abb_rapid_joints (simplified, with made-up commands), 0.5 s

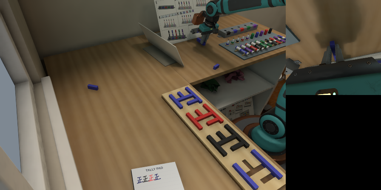R joints 16 -2 116 -2 54 10, 631 -172 29, 18 -9 -98, 42 91 0, 13. Base. Camera 92 987 644, 51 -56 -66, -74 -67 -1
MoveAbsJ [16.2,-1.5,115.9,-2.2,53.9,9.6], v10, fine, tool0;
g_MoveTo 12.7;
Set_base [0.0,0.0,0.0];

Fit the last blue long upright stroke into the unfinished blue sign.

MoveAbsJ [11.3,-10.6,118.8,-1.3,61.0,4.4], v200, fine, tool0;
g_MoveTo 0.0;
Set_base [0.1,-0.1,0.0];
